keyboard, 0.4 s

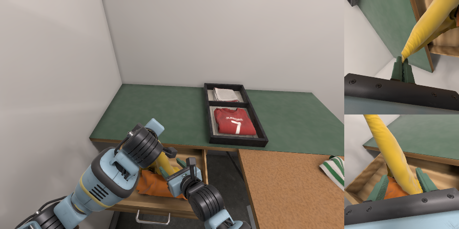R -6 554 319, -47 43 77, 86 3 51, 65. L -87 425 384, -10 61 79, -67 55 -50, 2. Base. Head 5 42. Camera 1412, 0 67 74, 100 0 0

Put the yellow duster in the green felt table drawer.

R> f5 s1 k5 e3 l2 z7 L> a4 r1 s1 q5 l11
